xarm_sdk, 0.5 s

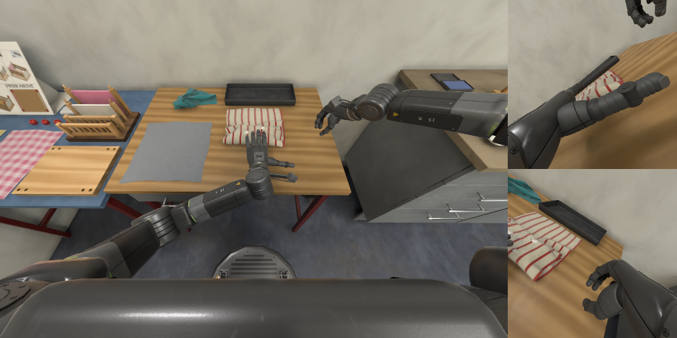R 570 -259 893, -2 20 -98, 100 9 0, 22, tips 15 28 124, 24 65 125, 7 65 126, -10 40 66, -21 39 59. L 499 -29 804, 47 2 -88, -88 0 -47, 96, tips 123 -8 36, 26 -144 97, 5 -152 103, -17 -144 99, -40 -123 85. Base. Head 0 54. Camera 89 -2 1358, 54 0 -84, 0 -100 0
right.set_servo_cartesian([569.6, -258.8, 893.1, -179.9, -11.8, 95.3])
right.set_gripper_position(198)
right.move_thumb(15.0, 28.1, 124.3)
right.move_index(24.0, 65.3, 125.2)
right.move_middle(6.7, 65.4, 125.5)
right.move_ring(-9.6, 40.4, 65.7)
right.move_little(-21.3, 39.1, 59.2)
left.set_servo_cartesian([499.0, -29.4, 803.7, -151.8, 0.8, -89.2])
left.set_gripper_position(850)
left.move_thumb(123.2, -7.8, 35.5)
left.move_index(26.5, -143.8, 96.5)
left.move_middle(4.5, -152.4, 103.0)
left.move_ring(-17.4, -143.8, 99.3)
left.move_little(-40.0, -123.3, 84.7)
base.move(0.0, 0.0, 0.0)
head.move(0.0, 54.4)

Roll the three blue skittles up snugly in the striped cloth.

right.set_servo_cartesian([567.5, -258.7, 894.3, -180.2, -11.8, 95.4])
right.set_gripper_position(199)
right.move_thumb(15.3, 28.1, 123.8)
right.move_index(24.0, 65.5, 125.2)
right.move_middle(6.7, 65.4, 125.6)
right.move_ring(-9.7, 39.7, 65.0)
right.move_little(-21.2, 39.1, 59.3)
left.set_servo_cartesian([497.6, -29.4, 804.7, -151.6, 0.9, -89.2])
left.move_thumb(123.3, -8.4, 35.0)
left.move_index(26.6, -143.6, 96.7)
left.move_middle(4.4, -153.0, 102.4)
left.move_ring(-17.5, -145.1, 96.9)
left.move_little(-40.0, -123.3, 84.8)
base.move(41.6, 0.0, 0.1)
